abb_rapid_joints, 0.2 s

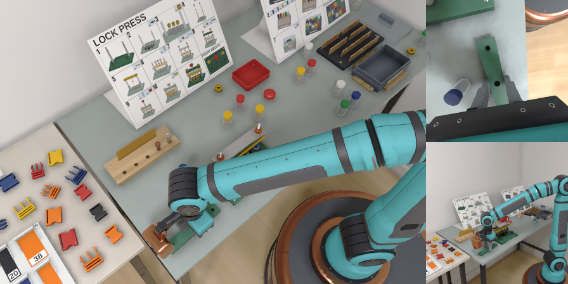R joints -31 -4 120 0 63 -41, 505 265 26, 0 0 -100, -95 32 0, 32. Camera 304 525 949, 26 -47 -84, -88 -48 0
MoveAbsJ [-30.9,-3.9,120.5,-0.1,63.5,-40.5], vmax, fine, tool0;
g_MoveTo 31.7;

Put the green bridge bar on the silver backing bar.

MoveAbsJ [-29.9,-6.3,116.8,-0.1,69.5,-41.5], vmax, fine, tool0;
g_MoveTo 0.0;
